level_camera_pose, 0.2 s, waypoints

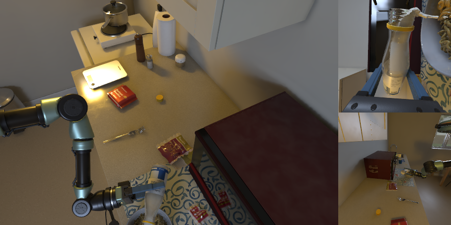R -32 688 239, 98 -4 19, 2 100 8, 56. Camera 833, -1 78 62, 100 1 0
R492672310598496519502600508056

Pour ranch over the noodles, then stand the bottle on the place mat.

R492671310598497519502600508045
